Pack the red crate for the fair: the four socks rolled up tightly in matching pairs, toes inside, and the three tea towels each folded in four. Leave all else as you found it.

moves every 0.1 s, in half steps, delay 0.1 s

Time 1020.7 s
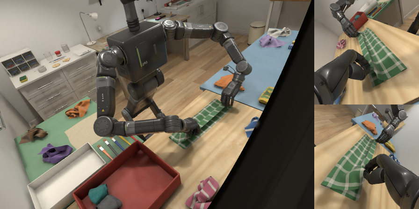C540 R506693407508599507573489568000t516546621i521560625m504559626r487554622l472555609e410646391 L567693457492599494577510563000t516454621i521441626m504445625r488449622l472446609e574616540

R498500499 L500500500
hold
hold
R497496501 L499496502
R495490504 L497490505
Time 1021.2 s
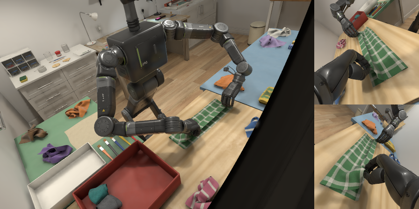C540 R506694407508599507573489568000t516546621i521560625m504559626r487554622l472555609e410646391 L567694457492599493577510563000t516454621i521441626m504445625r488449622l472446609e574616540

R492482505500502500500 L493482508500498500500
R489474510501502498500 L491472511499494502500e502480520
R486468512501502498500 L487466513497492501500
R484466516501502498500 L484462519497492501500
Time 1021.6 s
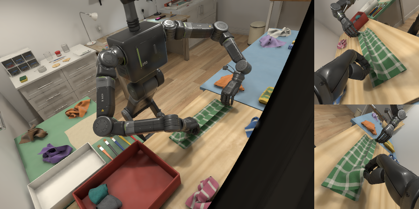C540 R505691408508599507573489567000t516546621i521560625m504559626r487554622l472555609e409646391 L566691458491599493576511564000t516454621i521441626m504445625r488449622l472446609e574614542

R481466519501504498500 L482462522499492502500
R480466521504504498500 L482462522498492503500
R480466521 L482466522498494503500
R478468522 L479468523499496502500
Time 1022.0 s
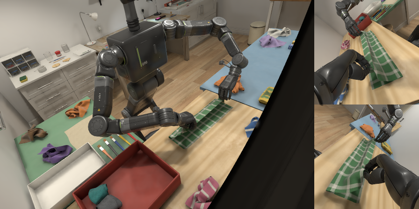C540 R502684412510599509575487565000t516546621i521560625m504559626r487554622l472555609e404644390 L563683462491599491572513568000t516454621i521441626m504445625r488449622l472446609e574610551

R476470525 L477470526500496500500
R475472527 L476470528
R474474528 L475472529
R473478530 L473476530
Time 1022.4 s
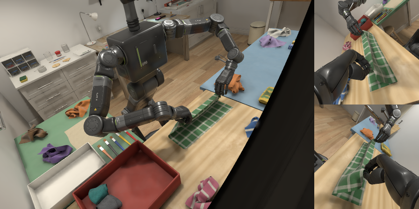C540 R497677417510599509575486565000t516546621i521560625m504559626r487554622l472555609e400642389 L559677467490599490570514570000t516454621i521441626m504444625r488449622l472446609e572607558

R473482530 L473480530
R473488530 L473486530
R473492530 L473492533
R473496530501500498500 L474496531
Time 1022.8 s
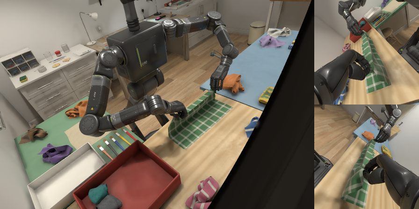C540 R492674423510599509575486565000t516546621i521560625m504559626r487554622l472555609e395640390 L553673474491599490570514570000t516454621i521441626m504445625r488449622l472446609e569604566

R475498527 L476496528
R480498521 L479496523
R487498513 L486498515
R497500501 L496500502
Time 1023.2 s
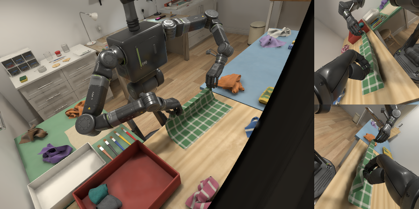C540 R487673429511599509574486565000t516546621i521560625m504559626r487554622l472555609e391640391 L548672480491599490570514570000t516454621i521441626m504445625r488449622l472446609e567603572

R506502490 L507502492
R513504482 L515504483
R516508477 L518506478e513500475
R519510476 L520508475
